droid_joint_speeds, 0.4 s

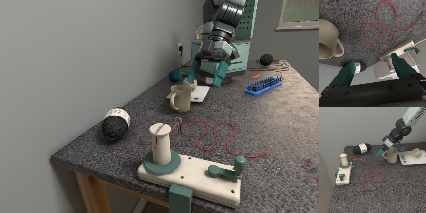R joints -81 49 -31 112 4 -3 48, 358 395 905, 53 21 -82, -26 96 8, 94. Camera 682 865 1069, -31 -86 -41, -93 37 -5

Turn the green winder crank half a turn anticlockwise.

[-0.03, 0.37, 0.00, -0.63, -0.06, -0.07, -0.14, 0.00]
